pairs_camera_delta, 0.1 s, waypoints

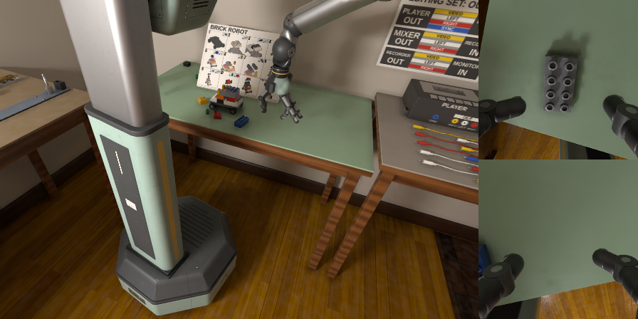R 132 -182 1010, -6 77 63, 84 38 -38, 60, tips 0 -39 145, 23 99 132, 0 38 146, -23 103 129. L -441 -304 1155, -7 77 64, 100 9 -1, 65, tips 0 49 145, 23 -100 131, 0 -34 134, -23 -103 129. Base. Camera 1299, 7 -78 -63

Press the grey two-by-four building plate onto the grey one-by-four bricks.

R: position x=+1 y=+0 z=+0 rotation rx=+0.1 ry=+0.0 rz=+0.1 grip=+1 thumb thumb_x=+0 thumb_y=+0 thumb_z=+0 index index_x=+0 index_y=+3 index_z=-3 middle middle_x=+0 middle_y=+0 middle_z=+0 ring ring_x=+0 ring_y=-1 ring_z=+0 | L: position x=+0 y=+3 z=+2 grip=-11 thumb thumb_x=+0 thumb_y=-9 thumb_z=-8 index index_x=+0 index_y=-3 index_z=-3 middle middle_x=+0 middle_y=+3 middle_z=-4 ring ring_x=+0 ring_y=+0 ring_z=-1 | base forward=+0 left=+0 turn_left=+0.0
